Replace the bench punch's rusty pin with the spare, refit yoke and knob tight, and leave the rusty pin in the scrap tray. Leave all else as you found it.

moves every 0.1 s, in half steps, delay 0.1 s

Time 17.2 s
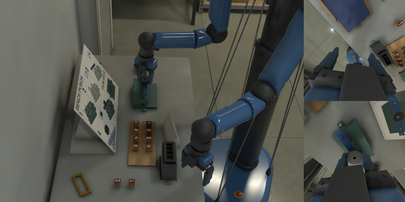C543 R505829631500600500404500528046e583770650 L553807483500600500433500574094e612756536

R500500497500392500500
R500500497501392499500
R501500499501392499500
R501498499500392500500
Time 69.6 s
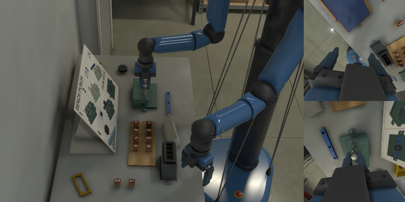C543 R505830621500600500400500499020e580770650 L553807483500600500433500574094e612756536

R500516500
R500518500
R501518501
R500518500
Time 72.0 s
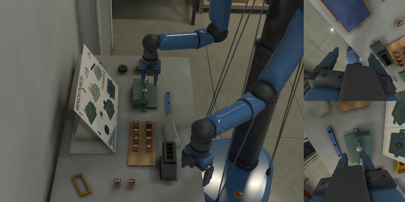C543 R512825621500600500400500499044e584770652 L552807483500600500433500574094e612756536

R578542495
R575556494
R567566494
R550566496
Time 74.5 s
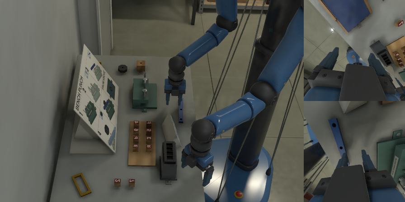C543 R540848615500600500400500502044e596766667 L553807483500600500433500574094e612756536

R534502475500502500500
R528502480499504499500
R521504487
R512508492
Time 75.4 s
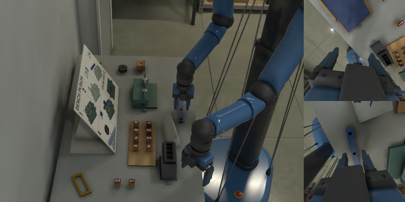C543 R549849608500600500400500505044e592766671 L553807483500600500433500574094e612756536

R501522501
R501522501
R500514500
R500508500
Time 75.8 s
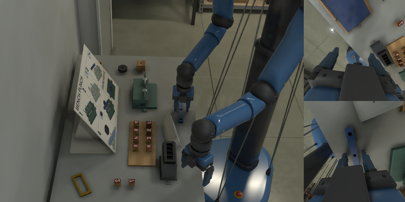C543 R549852608500600500400500505044e592766670 L553807483500600500433500574094e612756536

R499504499
hold
hold
hold
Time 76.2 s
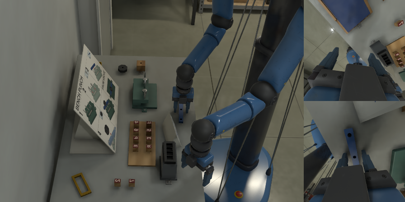C543 R549853608500600500400500505044e591766670 L553807483500600500433500574094e612756536

R500500500500500500460
R500500500500500500460
R500498500500500500460
hold
R501500501
R501500501500500500471
hold
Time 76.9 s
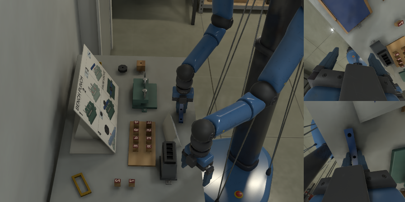C543 R549853608500600500400500505020e591766670 L553807483500600500433500574094e612756536

hold
R500492500
R500476500
R488456505
R472440514500498500500
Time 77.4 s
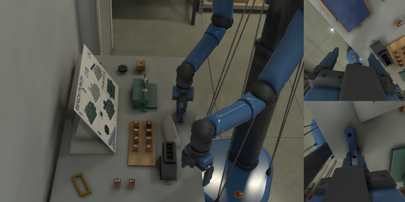C543 R549851608500600500400500505020e592766671 L552807483500600500433500574094e612756536

R453434526
R436436533501498501500
R425438540501496501500
R421442541
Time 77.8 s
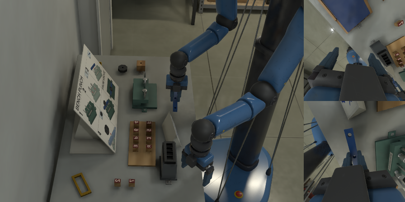C543 R539838613500600499400500504020e597766667 L553807483500600500433500574094e612756536

R417446542501498501500
R415448543501496501500
R418452541
R423460539
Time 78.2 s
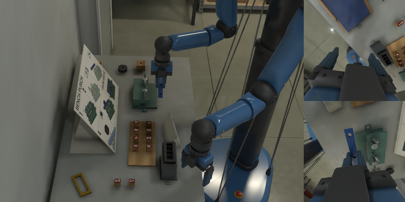C543 R521826623500600499400500501020e594768657 L553807483500600500433500574094e612756536

R434476534501498501500
R452496524
R472510514500498500500
R488516505
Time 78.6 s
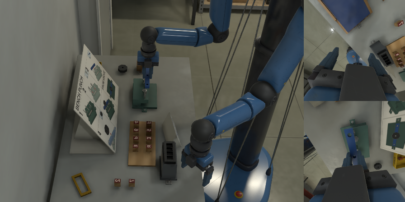C543 R507821630500600500400500500020e584770651 L552807483500600500433500574094e612756536

R497512500
R500504500
hold
hold
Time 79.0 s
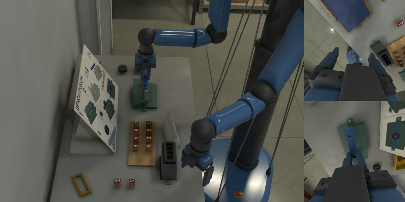C543 R505824631500600500400500499020e583770650 L553807483500600500433500574094e612756536

R500500500
R501504499
R501506499
R500506500
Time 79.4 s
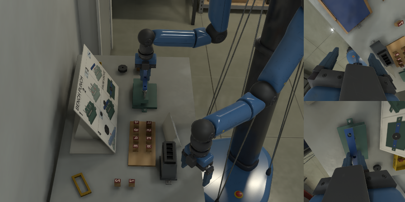C543 R505825631500600500400500499020e583770650 L552807483500600500433500574094e612756536

R500508500
R500506500
R500502500
hold
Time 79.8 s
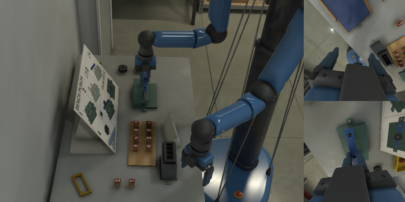C543 R505827631500600500400500499020e583770650 L552807483500600500433500574094e612756536

hold
R500508500
R501518499
R503522500
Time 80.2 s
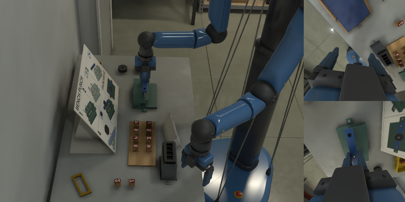C543 R505829631500600500400500499020e583770650 L553807483500600500433500574094e612756536

R501520501
R500514500
R500508500
hold
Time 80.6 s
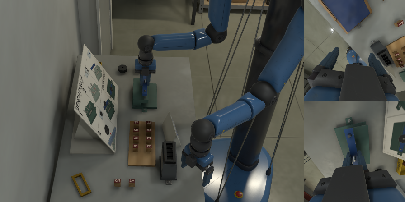C543 R505833631500600500400500499020e583770650 L552807483500600500433500574094e612756536

hold
R500502500500500500540
R500502500500500500540
R500502500500500500540
R500502500500500500540
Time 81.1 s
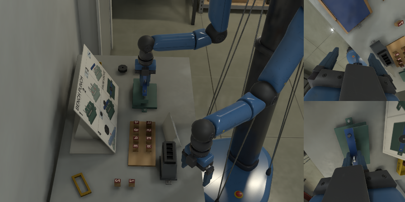C543 R505833631500600500400500499020e583770650 L553807483500600500433500574094e612756536

R500500500500500500534
hold
hold
hold
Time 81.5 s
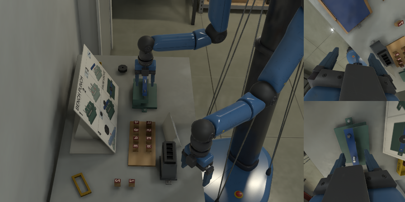C543 R505834631500600500400500499060e583770650 L553807483500600500433500574094e612756536

hold
hold
R500492500
R501478501
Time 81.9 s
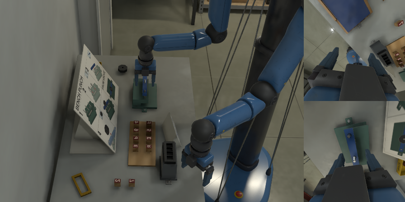C543 R505833631500600500400500499066e583770650 L553807483500600500433500574094e612756536

R501468504
R502464511
R500472530500502500500
R495486555
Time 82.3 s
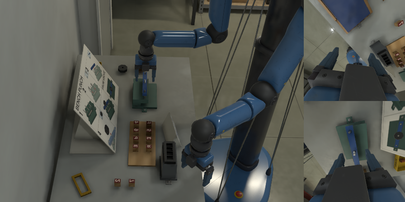C543 R505827633500600500400500499066e584770650 L553807483500600500433500574094e612756536

R487500576501502499500
R478512589501502499500
R466520592500502500500
R457524590501504501500
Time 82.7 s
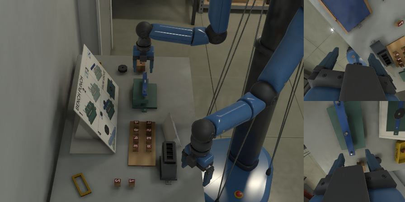C543 R502827650500600499400500501066e583770649 L553807483500600500433500574094e612756536

R447528585
R442530579501502499500
R435534571
R431538564501502501500
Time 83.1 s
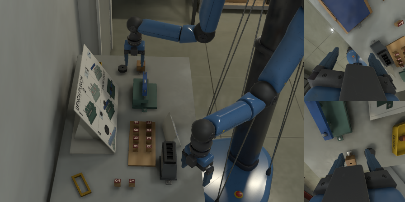C543 R490834668501600499400501503066e570770650 L553807483500600500433500574094e612756536

R435538550501504501500
R449538532
R466534516
R484528506
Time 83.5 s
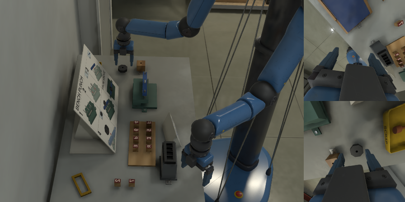C543 R478843678501600499400501505066e553767656 L552807483500600500433500574094e612756536

R496516501
hold
R500500500
hold
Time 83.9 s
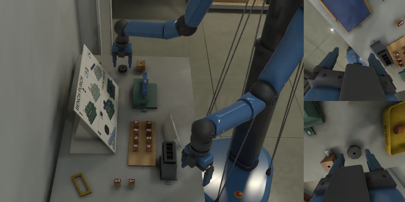C543 R476846679500600500400500505066e550766656 L553807483500600500433500574094e612756536

hold
R500516500
R501530499
R503528500
R501520501
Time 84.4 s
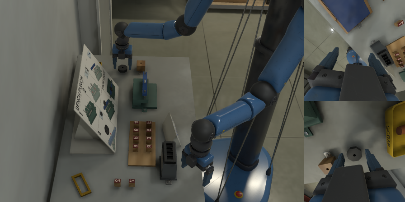C543 R476849678500600500400500505066e549765657 L553807483500600500433500574094e612756536

R500512500
R500504500
hold
R500500500
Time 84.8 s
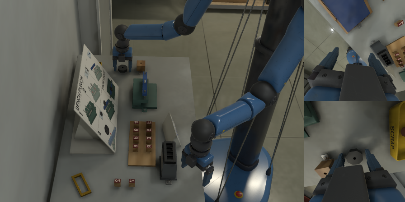C543 R476852679500600500400500505066e548765657 L553807483500600500433500574094e612756536

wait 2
R500500500500500500460
R500500500500500500460
R500498500500500500460
R500498500500500500460
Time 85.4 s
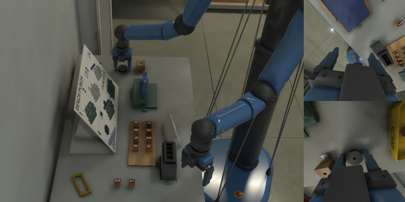C543 R476853679500600500400500505051e548765657 L553807483500600500433500574094e612756536

R501500501500500500460
R500500500500500500490
R500496500500500500490
R500484500500498500490
R503470497
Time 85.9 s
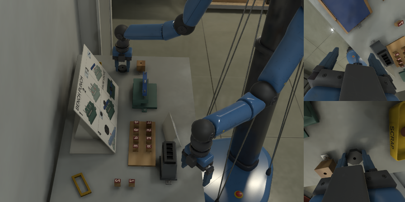C543 R476852679500600500400500505046e548765657 L553807483500600500433500574094e612756536

R511456485500492500500
R520448469500484500500
R531444451500478500500
R541444437500474500500
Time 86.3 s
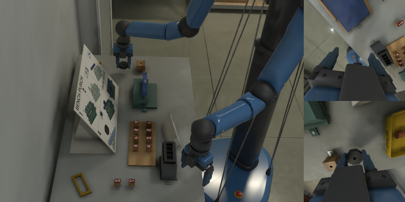C543 R478843675500600500400500498046e554767655 L552807483500600500433500574094e612756536

R544448429500474500500
R545452425499474499500
R547454426499472499500
R547456426499472499500
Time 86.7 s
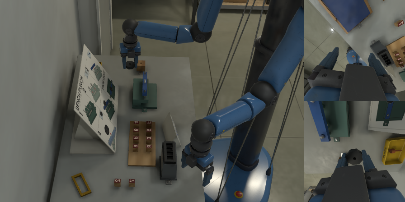C543 R488832660500600501402500478046e567770650 L553807483500600500433500574094e612756536

R547458423499474499500
R547462423499474499500
R545470428500476500500
R539480436499480501500
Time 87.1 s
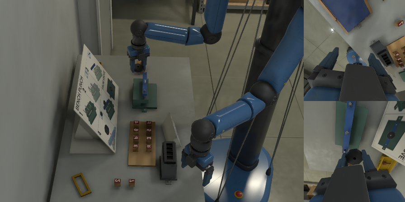C543 R498822643500600501409500459046e578770649 L553807483500600500433500574094e612756536

R531496451497484500500
R520510466499488499500
R508518482499492499500
R503518495
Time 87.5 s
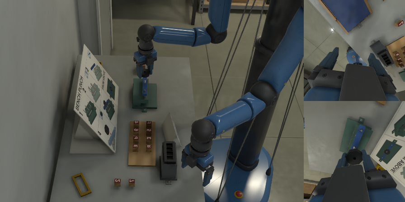C543 R505821632500600500415500447046e583770650 L553807483500600500433500574094e612756536

R500510500
R500504500
hold
hold
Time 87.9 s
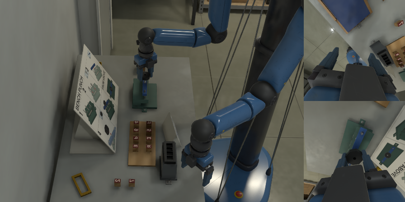C543 R505823631500600500416500446046e583770650 L552807483500600500433500574094e612756536

R500502500
R500506500
R500506500
R500508500
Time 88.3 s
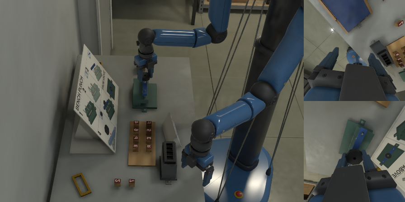C543 R505824631500600500416500446046e583770650 L553807483500600500433500574094e612756536

R501508501
R501508501
hold
hold
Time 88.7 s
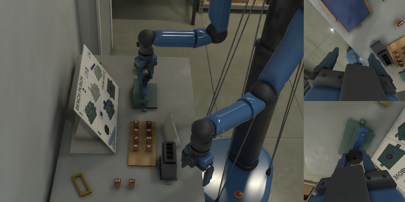C543 R505826631500600500416500446046e583770650 L553807483500600500433500574094e612756536

hold
R500502500
R500504500
R500506500
R500506500
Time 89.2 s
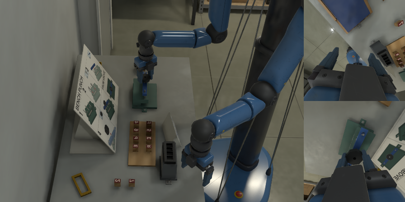C543 R505827631500600500416500446046e583770650 L553807483500600500433500574094e612756536

R500506500
R500506500500504500500
R500504500500530500500
R500502500500562500500
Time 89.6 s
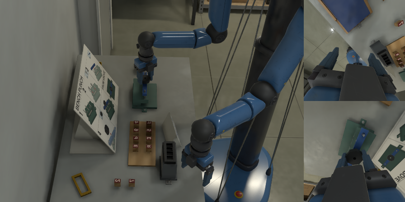C543 R505828631500600500415500447046e583770650 L553807483500600500433500574094e612756536

R500502500500584500500
R500502500500596500500
R500502500500600500500
R500502500500602500500
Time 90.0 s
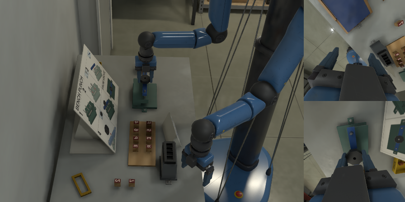C543 R505828631500600500400500503046e583770650 L553807483500600500433500574094e612756536

R500502500500602500500
R500502500500602500500
R500502500500602500500
R500502500500602500500
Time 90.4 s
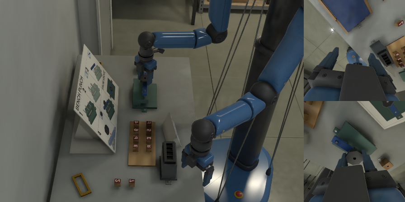C543 R505828631500600500431500573046e583770650 L553807483500600500433500574094e612756536

R500502500500602500500
R500502500500602500500
R500502500500602500500
R500502500500602500500
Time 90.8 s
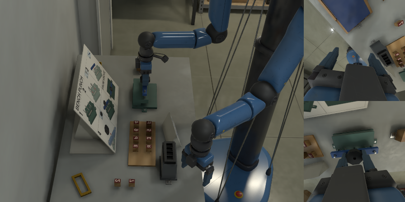C543 R505828631500600500502500600046e583770650 L553807483500600500433500574094e612756536

R500502500500602500500
R501502499500604500500
R501502499500604500500
R501502499500602500500
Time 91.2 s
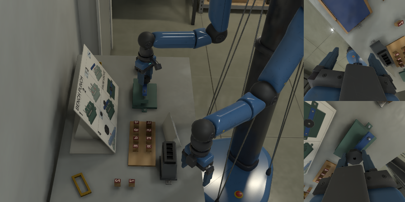C543 R505829631500600500572500569046e583770650 L553807483500600500433500574094e612756536

R501502499500602500500
R500502500500602500500
R500502500500602500500
R500502500500602500500
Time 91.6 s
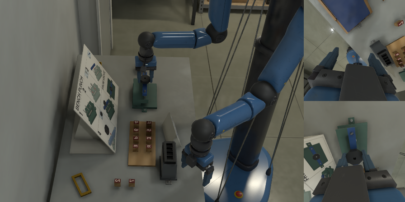C543 R505829631500600500600500499046e583770650 L553807483500600500433500574094e612756536

R500502500500602500500
R500502500500600500500
R499502499500588500500
R499502499500570500500
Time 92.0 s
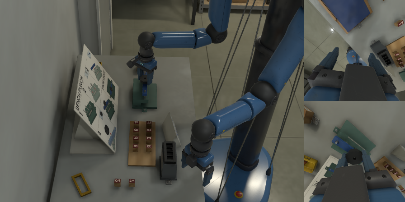C543 R506829631500600500571500429046e583770650 L553807483500600500433500574094e612756536

R500502500500540500500
R500502500500514500500
hold
hold
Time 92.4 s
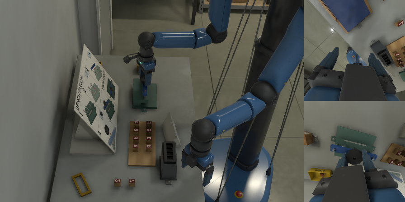C543 R506829631500600500544500410046e583770650 L553807483500600500433500574094e612756536

R500504500500500500513
hold
hold
hold
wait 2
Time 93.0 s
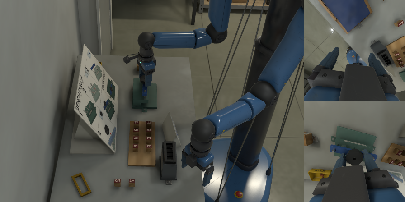C543 R506829631500600500543500410059e583770650 L553807483500600500433500574094e612756536

R500498500500484500500
R500498500500454500500
R500498500500426500500
R500498500500406500500
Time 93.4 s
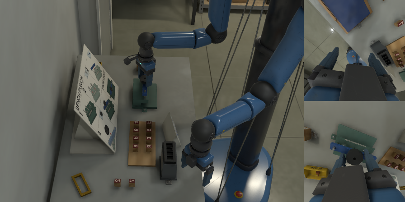C543 R505829631500600500558500418059e583770650 L553807483500600500433500574094e612756536

R500500500500396500500
R500500500500392500500
R500500500499392499500
R501498501499394499500
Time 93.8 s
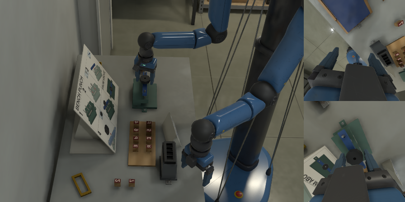C543 R505829631500600500598500482059e583770650 L553807483500600500433500574094e612756536

R501498501500394500500
R500500500500392500500
R500500500500392500500
R500500500500392500500
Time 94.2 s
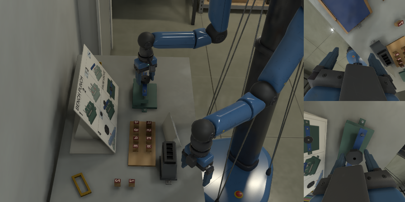C543 R505829631500600500580500560059e583770650 L553807483500600500433500574094e612756536

R500500500500392500500
R500498500500394500500
R500498500500394500500
R500500500500392500500
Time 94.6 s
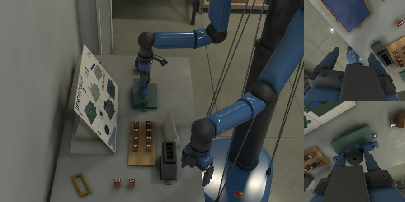C543 R505829631500600500511500599059e583770650 L553807483500600500433500574094e612756536

R500500500500392500500
R501500501500394500500
R501498501500392500500
R500498500500392500500
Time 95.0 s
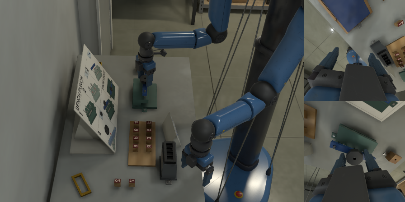C543 R505829631500600500434500575059e583770650 L553807483500600500433500574094e612756536

R500500500500394500500
R500500500500394500500
R500500500500392500500
R500500500500392500500
